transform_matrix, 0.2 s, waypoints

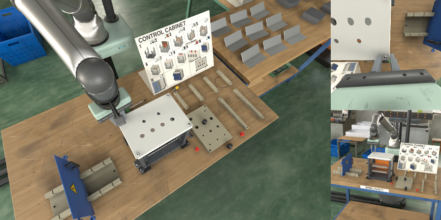R 651 -86 237, 0 0 -100, 9 -100 0, 22. Base. Camera 935 -81 750, -40 26 -88, 52 86 2
matrix: 0.996 0.092 0.004 0.651 0.092 -0.996 -0.002 -0.086 0.004 0.002 -1.000 0.237; gripper: 0.022
base: 0.000 0.000 0.000

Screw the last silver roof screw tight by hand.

matrix: 0.823 0.568 -0.001 0.651 0.568 -0.823 -0.003 -0.086 -0.003 0.002 -1.000 0.237
